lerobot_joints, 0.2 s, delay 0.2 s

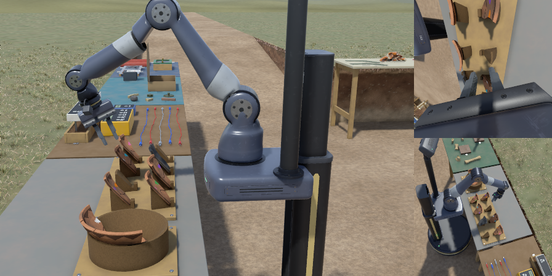R joints 8 45 75 -8 80 -112, 484 -90 189, -37 -9 -92, 88 28 -38, 30. Torso joints 571. Base. Camera 278 1383 623, -8 -96 -29, -100 8 0
{"j1.pos": 8.0, "j2.pos": 45.1, "j3.pos": 75.5, "j4.pos": -8.0, "j5.pos": 80.4, "j6.pos": -112.2, "grip.pos": 27, "t1.pos": 571.5, "forward.pos": 0.0, "left.pos": 0.0, "turn_left.pos": 0.0}

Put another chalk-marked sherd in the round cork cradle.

{"j1.pos": 19.9, "j2.pos": 54.9, "j3.pos": 61.9, "j4.pos": -9.4, "j5.pos": 86.8, "j6.pos": -110.2, "grip.pos": 27, "t1.pos": 571.4, "forward.pos": 0.0, "left.pos": 0.1, "turn_left.pos": 0.0}
